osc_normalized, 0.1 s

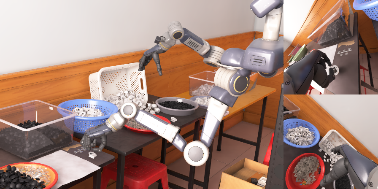R 577 24 280, 0 0 -100, 100 0 0, 96, tips 15 -12 123, 21 106 124, 4 106 125, -13 107 122, -28 104 102. L 518 491 27, 9 16 -98, -80 -58 -16, 0, tips 18 -36 105, 19 -57 107, 6 -44 65, -10 -41 59, -22 -40 53. Camera -501 1616 717, 55 -79 -28, -81 -59 7

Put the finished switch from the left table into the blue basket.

[0.000, 0.000, 0.000, 0.000, 0.000, 0.000, -1.00, 0.000, 0.000, 0.000, 0.000, 0.000, 0.000, 0.000, 0.000, 0.000, 0.000, 0.000, 0.000, 0.000, 0.000, 0.000, 0.000, -0.002, 0.005, 0.014, 0.022, -0.103, 0.70, -0.003, 0.045, 0.006, -0.006, -0.048, 0.002, 0.000, 0.000, 0.018, 0.000, 0.000, 0.012, 0.000, -0.001, 0.011]
